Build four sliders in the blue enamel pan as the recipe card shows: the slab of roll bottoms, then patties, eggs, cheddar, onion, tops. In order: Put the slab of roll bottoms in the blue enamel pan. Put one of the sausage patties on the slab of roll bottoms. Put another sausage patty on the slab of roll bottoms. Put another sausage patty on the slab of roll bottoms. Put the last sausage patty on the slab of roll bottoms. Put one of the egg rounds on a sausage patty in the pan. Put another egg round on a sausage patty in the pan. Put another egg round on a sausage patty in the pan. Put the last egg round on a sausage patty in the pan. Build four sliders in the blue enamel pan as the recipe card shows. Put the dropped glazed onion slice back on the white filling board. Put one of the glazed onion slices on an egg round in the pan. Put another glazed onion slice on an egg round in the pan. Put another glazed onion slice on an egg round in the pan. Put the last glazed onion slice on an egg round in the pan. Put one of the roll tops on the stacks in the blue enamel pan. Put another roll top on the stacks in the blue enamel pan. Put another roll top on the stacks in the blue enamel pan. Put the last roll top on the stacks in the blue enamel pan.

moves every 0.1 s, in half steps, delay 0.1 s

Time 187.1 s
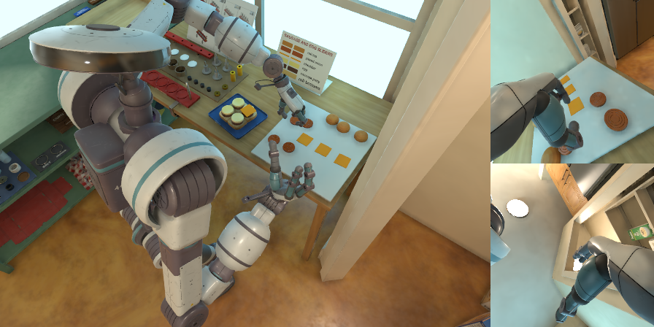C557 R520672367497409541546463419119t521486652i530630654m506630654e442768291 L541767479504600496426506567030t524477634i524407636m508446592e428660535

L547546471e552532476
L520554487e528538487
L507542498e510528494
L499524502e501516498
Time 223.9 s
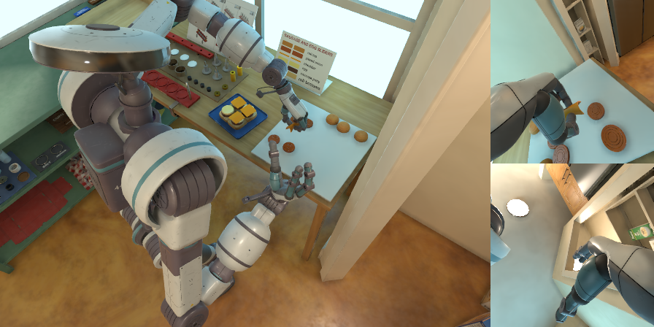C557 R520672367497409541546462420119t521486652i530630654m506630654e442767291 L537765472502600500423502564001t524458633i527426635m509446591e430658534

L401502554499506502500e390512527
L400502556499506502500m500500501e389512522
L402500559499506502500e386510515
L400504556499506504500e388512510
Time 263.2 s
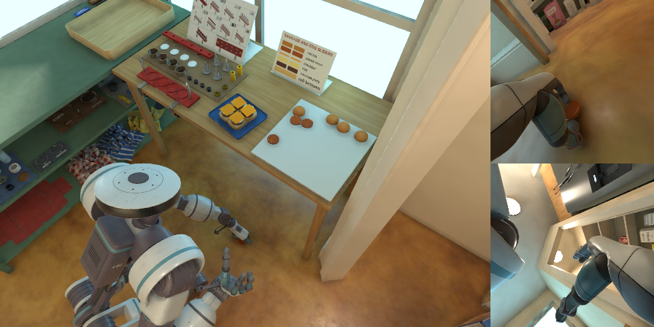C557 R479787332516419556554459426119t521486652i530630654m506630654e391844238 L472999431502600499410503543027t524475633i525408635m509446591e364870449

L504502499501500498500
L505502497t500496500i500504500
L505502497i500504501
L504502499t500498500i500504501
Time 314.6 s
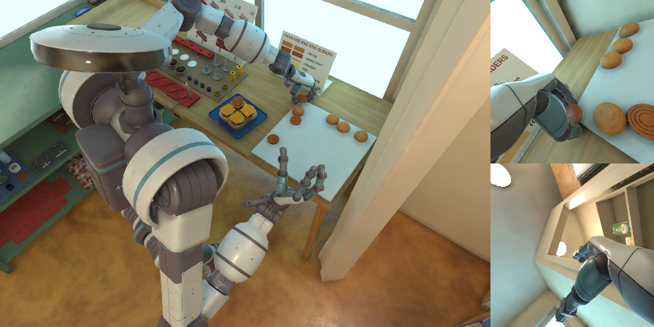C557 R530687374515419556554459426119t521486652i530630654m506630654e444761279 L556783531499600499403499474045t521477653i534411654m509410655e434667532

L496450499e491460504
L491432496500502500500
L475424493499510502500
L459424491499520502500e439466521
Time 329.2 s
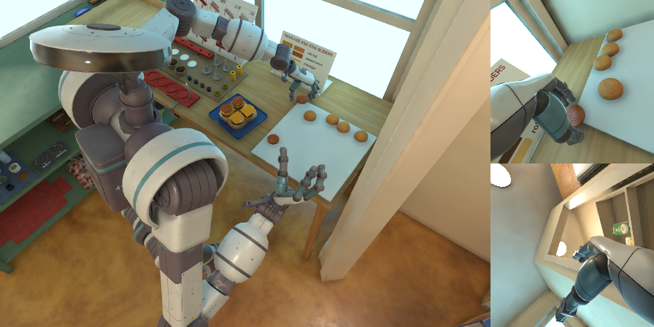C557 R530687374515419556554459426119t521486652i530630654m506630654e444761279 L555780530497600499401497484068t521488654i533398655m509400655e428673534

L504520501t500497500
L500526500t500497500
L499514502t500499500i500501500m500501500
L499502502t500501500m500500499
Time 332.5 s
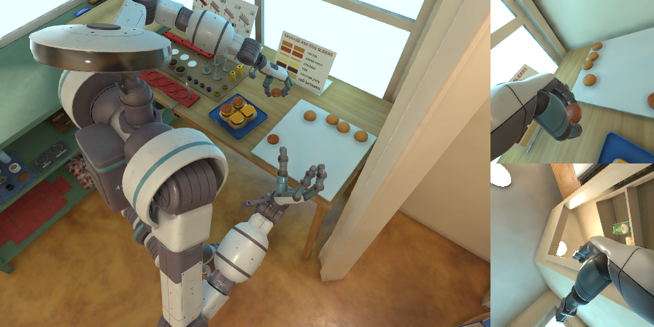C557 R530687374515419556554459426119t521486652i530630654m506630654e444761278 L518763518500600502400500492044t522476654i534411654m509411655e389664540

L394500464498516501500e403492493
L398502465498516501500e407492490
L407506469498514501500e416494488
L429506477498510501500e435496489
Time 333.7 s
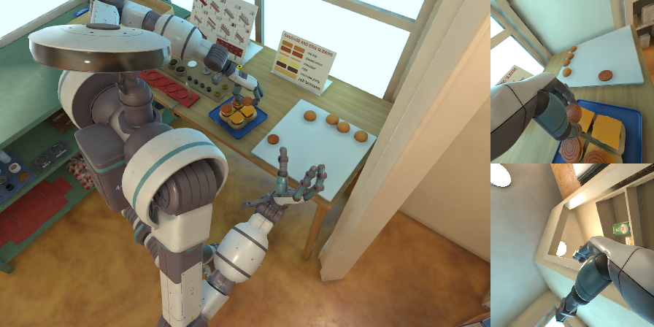C557 R530687374515419556554459426119t521486652i530630654m506630654e444761279 L490764509500600500400500506044t522476654i534411654m509411655e363662537

L500532500
L498538499
L500532500
L500520500
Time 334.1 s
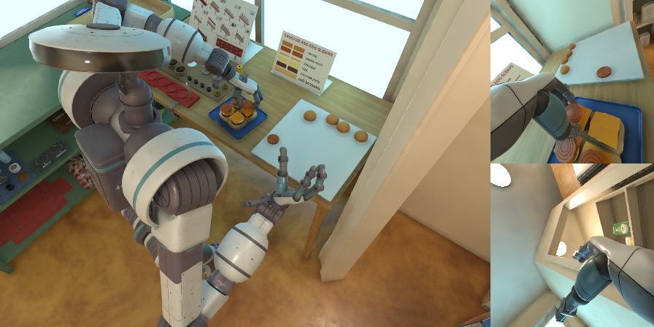C557 R530687374515419556554459426119t521486652i530630654m506630654e444761279 L490770509500600500400500506044t522476654i534411654m509411655e364665537

L500508500
hold
hold
hold
Lt500499499i500499500m500499499
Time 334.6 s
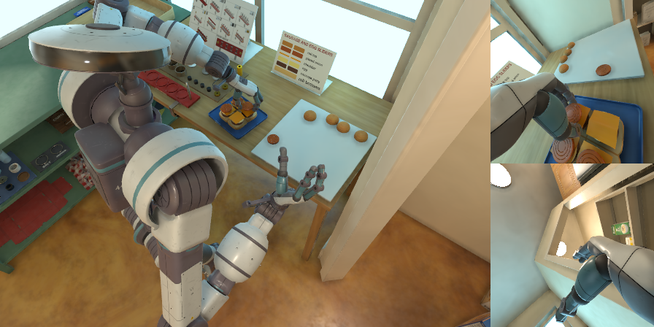C557 R530687374515419556554459426119t521486652i530630654m506630654e444761279 L490772509500600500400500506044t522476654i534411654m509411655e365666537

Lt500503500i500494500m500494500
Lt500506500i500491500m500491500
Lt500506500i500492500m500492500
Li500496500
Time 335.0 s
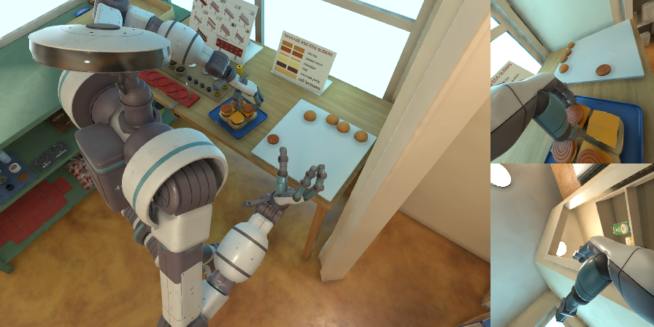C557 R530687374515419556554459426119t521486652i530630654m506630654e444761279 L490772509500600500400500506055t521479653i534404654m509404655e365666537

Lt500502500m500499500
hold
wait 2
L503484497
L508468492500502500500t500501500i500499500m500498500
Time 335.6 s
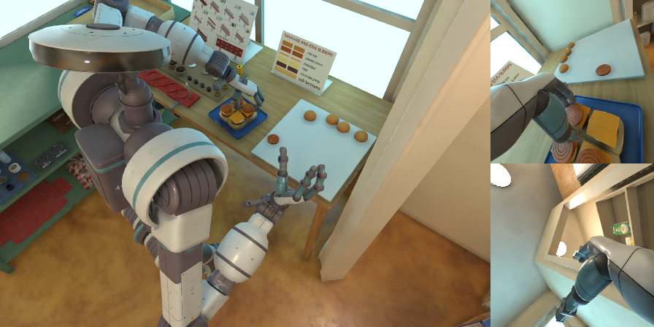C557 R530687374515419556554459426119t521486652i530630654m506630654e444761279 L490772508500600500400500506060t521483653i534402654m509402654e365666537

L517462484502516501500t500502500i500497500m500497500e521472506
L523470475501534502500t500501500i500499500m500499500e547458510
L529482470503548505500t500504500i500496500m500496500
L530492471502556507500t500501500i500499500m500499500
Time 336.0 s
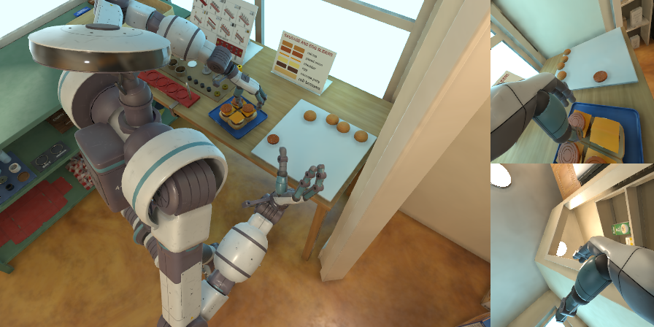C557 R529687374515419556554459426119t521486652i530630654m506630654e444761279 L493765505500600501402499518064t521484653i534400654m509400654e369661538

L531498469504560507500t500504500i500496500m500497500e572496509
L533498467504562507500t500501500i500500501m500499500e567520505
L530500464502564507500t500503500i500497500m500497500e574524503
L534496466502566507500t500501500i500501500m500499500
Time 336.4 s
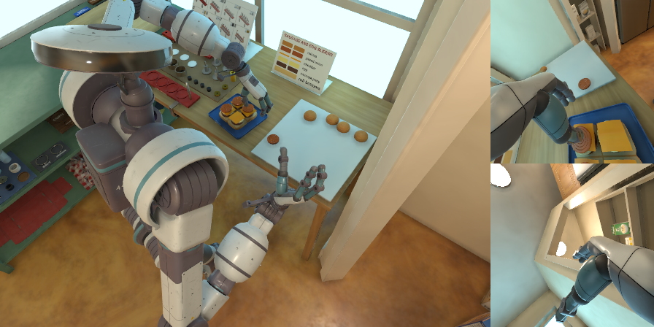C557 R530687374515419556554459426119t521486652i530630654m506630654e444761279 L499765499496600506418493557069t521487653i534397655m509397654e384659540

L532504463504566507500t500504500i500496500m500497500
L534502464507566506500t500501500i500499500m500499500e593512493
L532500463507566504500t500503500i500496500m500497500e594506490
L532500463508566502500t500501500i500499500m500499500e592504487
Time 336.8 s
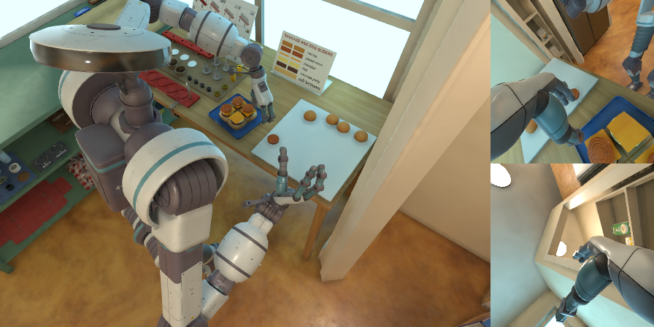C557 R530687374515419556554459426119t521486652i530630654m506630654e444761279 L506764492496599511455488589074t521489653i534395655m509395654e401662540

L529502462508566502500t500504500i500496500m500496500e591506485
L530500464508564500500t500502500i500499500m500499500e588502482
L531500467510564501500t500504500i500496500m500496500e587498477
L530502466510566501500t500502500i500499500m500499500e588498473
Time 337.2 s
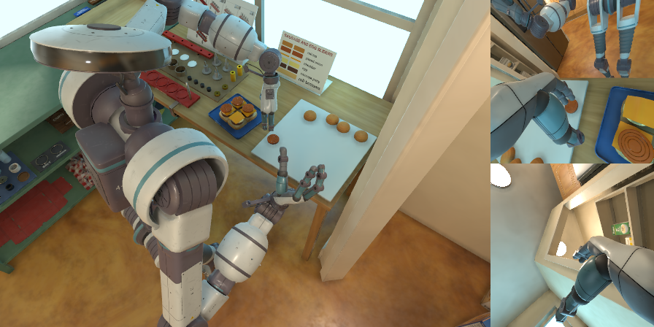C557 R530687374515419556554459426119t521486652i530630654m506630654e444761279 L513764484503598517502483598080t521492653i534392655m509392654e420663537

L527504468508564500500t500504500i500496500m500496500e580498471
L522506473508560500500t500506500i500494500m500493500e571496473
L516512479506542500500t500509500i500491500m500490500
L512524487504520501500t500511500i500490500m500489500
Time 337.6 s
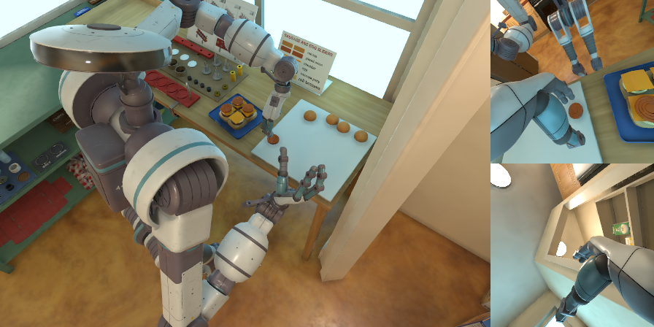C557 R530687374515419556554459426119t521486652i530630654m506630654e444761279 L519765478512597519547477585088t521496654i534388655m509388654e437663531

L508522494502506501500i500492500
hold
hold
hold
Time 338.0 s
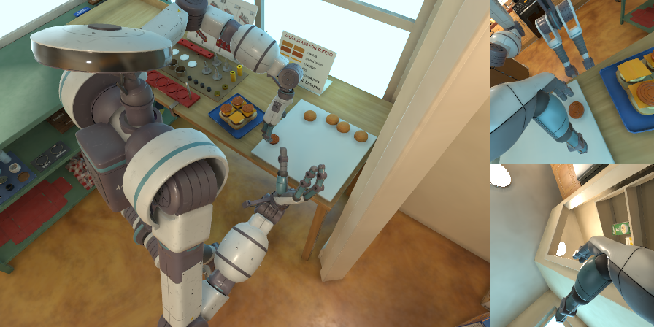C557 R530687374515419556554459426119t521486652i530630654m506630654e444761279 L521769476513597520555476580110t521507653i534377655m509377654e441665529

L501502498
L501516498
L501532498
L502540501500502500500
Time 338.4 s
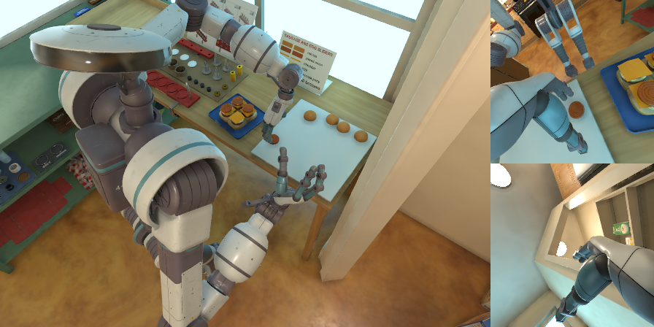C557 R530687374515419556554459426119t521486652i530630654m506630654e444761279 L521770475514597520555476580110t521507653i534377655m509377654e442666529

L507536504501504498500e513516491
L515522514501506498500e515506491
L524506527500508500500
L531502539500510500500
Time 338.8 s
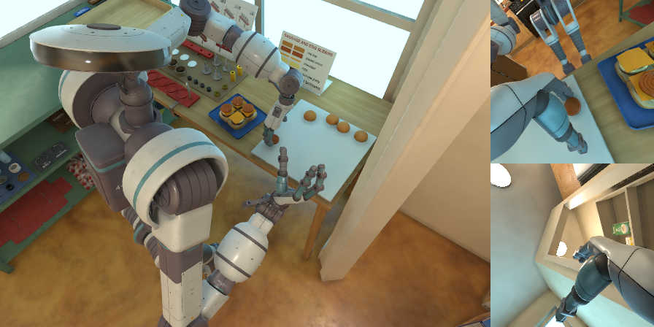C557 R530687374515419556554459426119t521486652i530630654m506630654e444761279 L523777477515597520557475579110t521507653i534377655m509377654e444669528

L539500550500510500500
L543500555500510500500e522502487
L545502555502510501500e527500484
L550498554502514499500e532500481
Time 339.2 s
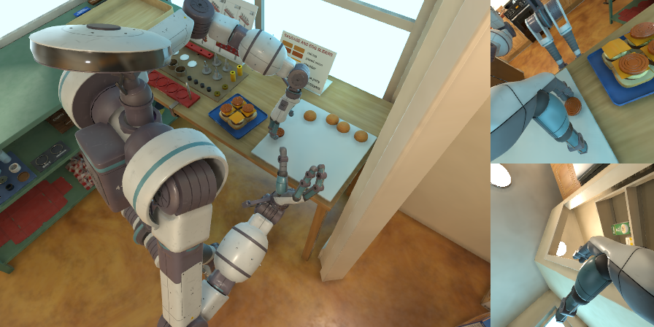C557 R530687374515419556554459426119t521486652i530630654m506630654e444761279 L530777486515597518563477574110t521507653i534377655m509377654e448671526

L550502553502518499500e535506478
L551500551502516499500e537506477
L549500548502510501500e538508475
L547500550502494501500e531510477
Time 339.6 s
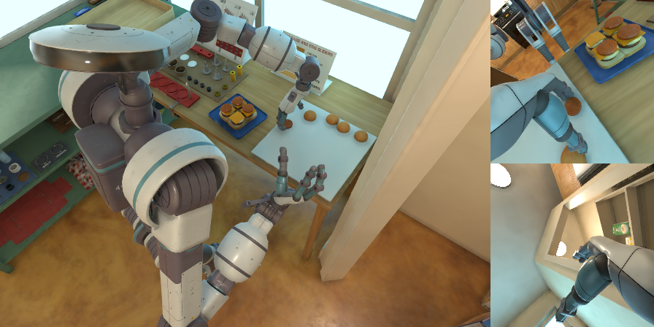C557 R530687374515419556554459426119t521486652i530630654m506630654e444761279 L543777499518597516571476566110t521507653i534377655m509377654e457673520

L546500553502476499500e524512481
L540500558502466499500e519512484
L534502561502464499500e516514486
L529500563502464499500e514514487
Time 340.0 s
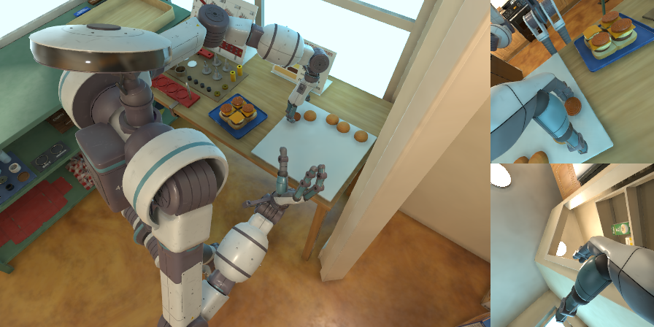C557 R530687374515419556554459426119t521486652i530630654m506630654e444761279 L551777509515597518561476575110t521507653i534377655m509377654e461675517

L524500564501464498500e514514487
L520502565501464498500e514516487
L518500565501466498500e514516487
L511500559502468499500e511514490
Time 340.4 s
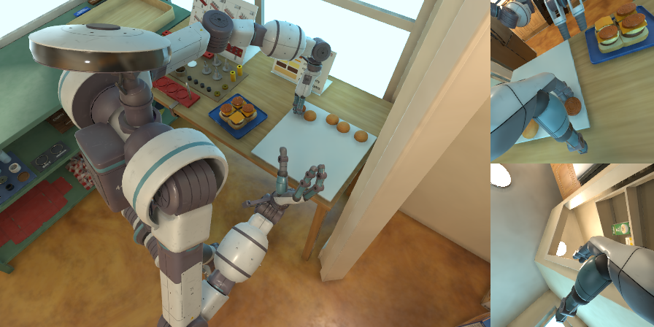C557 R530687374515419556554459426119t521486652i530630654m506630654e444761279 L556777525509597522536476590110t521507653i534377655m509377654e466679512

L508500550502472501500e508510492
L504500538502480499500e508506494
L501502529502488499500e503506495
L502498517501494498500e501502498
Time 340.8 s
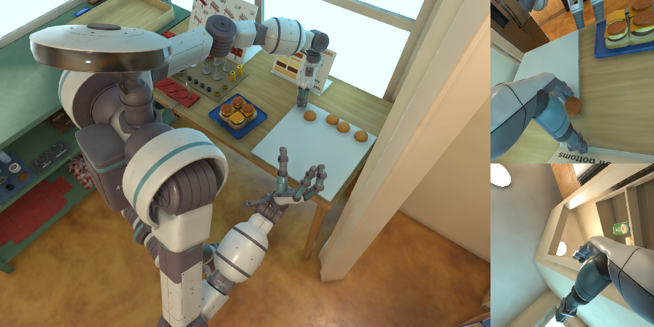C557 R530687374515419556554459426119t521486652i530630654m506630654e444761279 L557777535505597523519476595110t521507653i534377655m509377654e467681510

L501502504500498500500
hold
hold
hold
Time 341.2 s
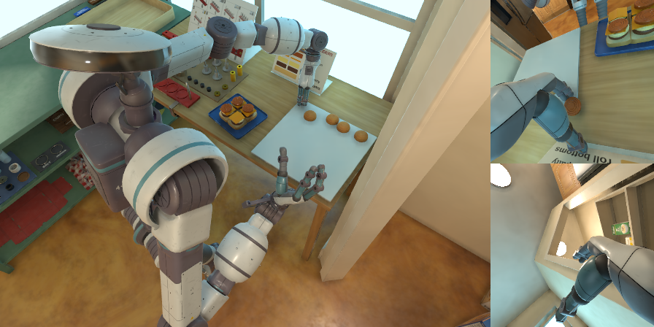C557 R530687374515419556554459426119t521486652i530630654m506630654e444761279 L558777536504597523517476596110t521507653i534377655m509377654e468682510

hold
L495496495500490500500t500498500i500502500m500502500
L492496490500478500500i500501500
L490498489496464499500t500489502i500504501m500506500
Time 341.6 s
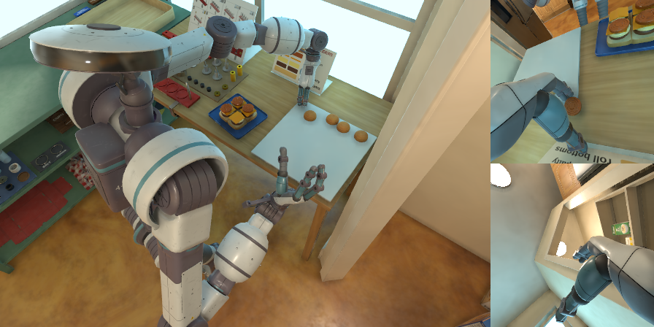C557 R530687374515419556554459426119t521486652i530630654m506630654e444761279 L558777536504597524515476596109t521507654i534377655m509377654e467681511

L492502490492452498500t500499500i500501500m500502500
L493502494492444500500t500498499i500503499m500504500e454496533
L495500495492440500500i500503499m500504500e449492536
L497500495491438496500t500499499m500505500
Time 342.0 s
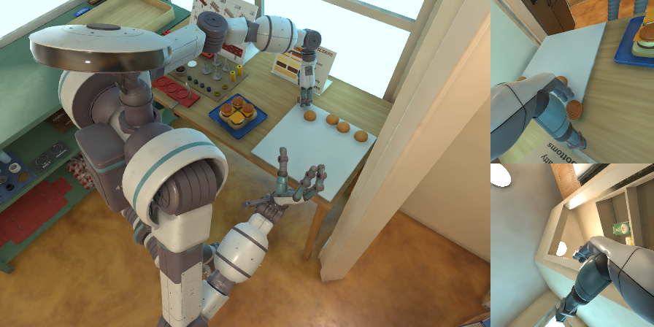C557 R530687374515419556554459426119t521486652i530630654m506630654e444761278 L555777534496598521483479596100t521502654i534380655m509381654e458681518

L496504493491436494500t500496500i500505500m500505500e436494539
L495504495491436494500t500494500i500505500m500504500
L497502495491438494500i500505500m500505500
L498508493493438494500t500495500i500505500m500504500e444484531
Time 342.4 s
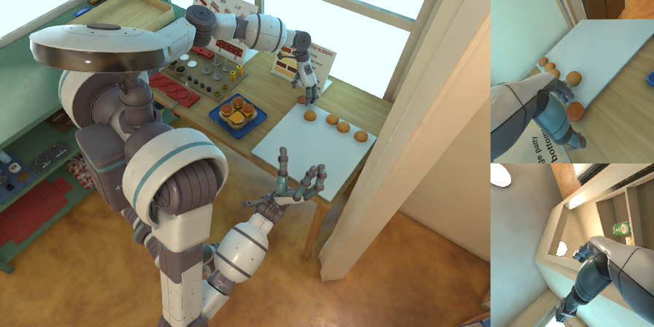C557 R530687374515419556554459426119t521486652i530630654m506630654e444761279 L555777532491599513440484579091t521498653i534386655m509387654e446678525

L502504494494436492500t500495500i500505500m500505500e451470528
L503500497494436490500t500495500i500505500m500504500
L501502496496438491500t500495500i500505500m500505500
L502504494498446491500t500495500i500505500m500504500e491442510
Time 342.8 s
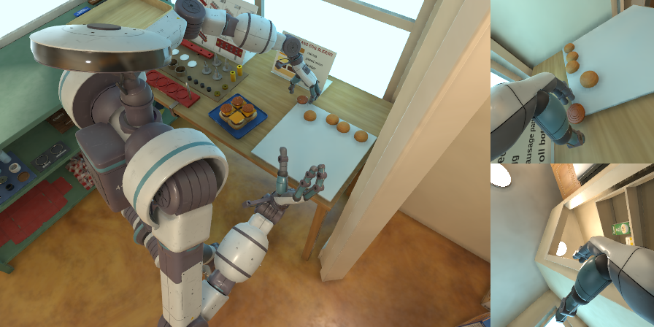C557 R530687374515419556554459426119t521486652i530630654m506630654e444761279 L555778531491600504410490543079t521492653i534392655m509393654e437673531

L503504497500452494500t500498500i500501500m500501500
L503504497499458496500t500492500i500504500m500504500
L501504496499468496500t500499500i500502500m500502500e542424480
L501502498501476496500i500501500m500501500
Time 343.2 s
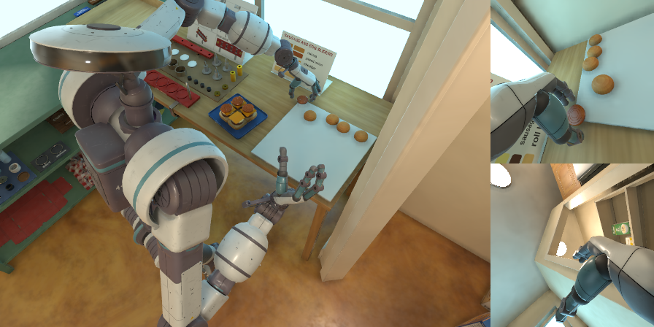C557 R530687374515419556554459426119t521486652i530630654m506630654e444761279 L556779530495600500400495508071t521487653i534396655m509396654e438660531

L501500502502480499500t500492500i500505500m500504500e551434470
L500502500500480500500t500498500i500502500m500501500e542454474
L498504499500480500500t500495500i500503500m500503500e527470482
L502498501501480498500t500502500m500501500
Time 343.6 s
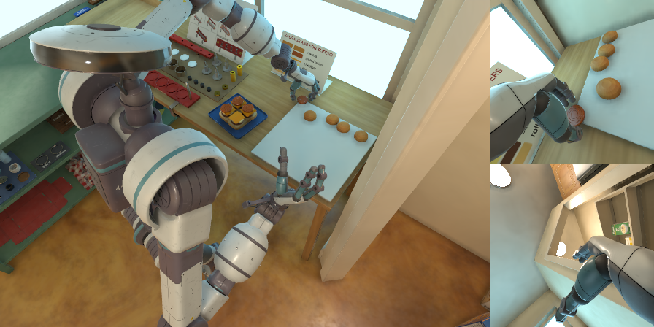C557 R530687374515419556554459426119t521486652i530630654m506630654e444761279 L555780530497600500400497491061t521481653i534400655m509400655e448647525

L501508496501478498500
L501510502501480498500e455560529
L503516505501488498500e466554520
L501520504e483540510
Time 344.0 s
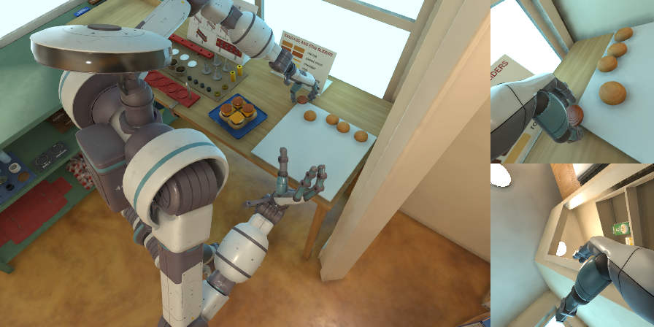C557 R530687374515419556554459426119t521486652i530630654m506630654e444761278 L556781530498600499403498475062t521483653i534401655m509401655e443654529

L502514499
L501504498
L500500500
hold
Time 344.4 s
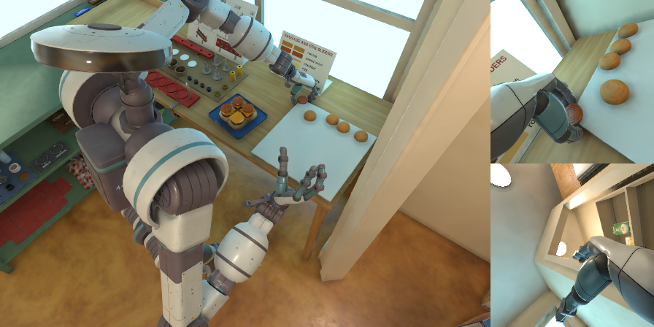C557 R530687374515419556554459426119t521486652i530630654m506630654e444761279 L556783530499600500403499475062t521483653i534401655m509401655e442657529

L500500500t500498500i500502500m500503500
L501500498t500494500i500506500m500506500e493508502
Lt500491500i500509500m500509500e491514504
L501500498t500490500i500505500m500505500
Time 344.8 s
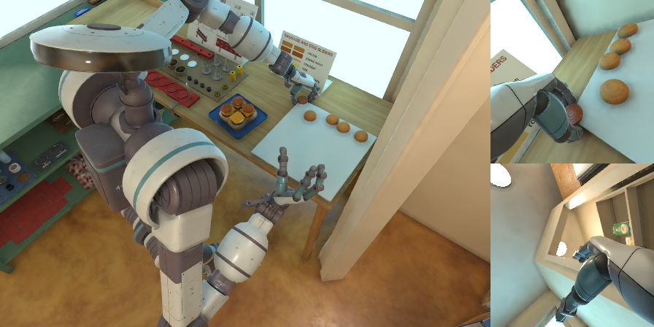C557 R530687374515419556554459426119t521486652i530630654m506630654e444761279 L556783530499600500403499475058t521481653i534403655m509404655e441657529

Lt500496500i500505500m500505500
Lt500501500i500501500m500501500
Lt500498500i500502500m500502500
Lm500502499
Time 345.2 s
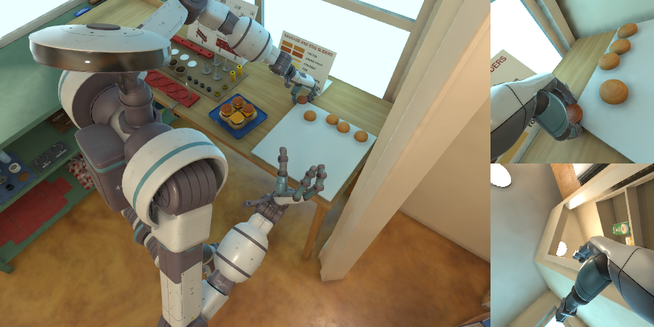C557 R530687374515419556554459426119t521486652i530630654m506630654e444761279 L556783529499600500403499475048t521478654i534409655m509409655e441658530

L499500502
L498500506t501496499i500502499m500503499e493508504
L498500508i500502500e488512505
L497502505e491508504
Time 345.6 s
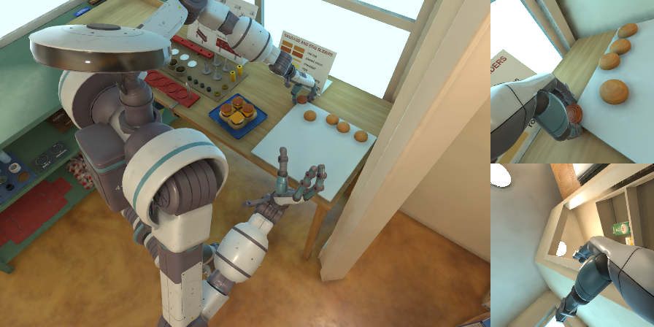C557 R530687374515419556554459426119t521486652i530630654m506630654e444761279 L556783530499600500403499475047t521477654i534409655m509410654e440659530

Le496500501
hold
hold
L500486500e488504505
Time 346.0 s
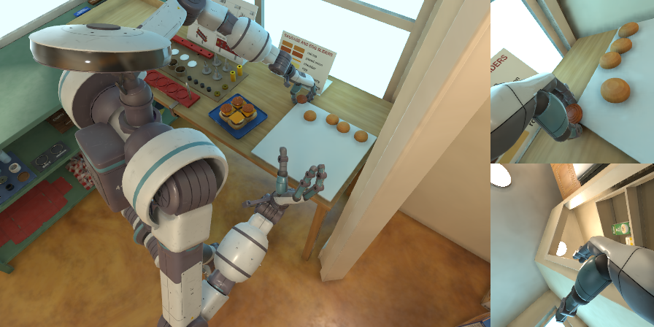C557 R530687374515419556554459426119t521486652i530630654m506630654e444761279 L556784530499600500403499475046t522477653i534410655m509410654e439660530

L498472499e474506512
L496450501e460504516
L491436496e459488516
L479420492500508500500e457460515
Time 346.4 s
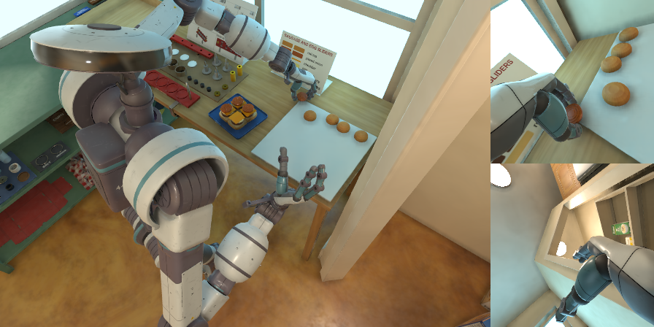C557 R530687374515419556554459426119t521486652i530630654m506630654e444761278 L555778530499600500403499475046t522476653i534410655m509410654e434661533

L467424485500518500500e453444514
L450452477500532500500e451452514
L437482471500544500500e449470513
L431500471498548501500e443496514
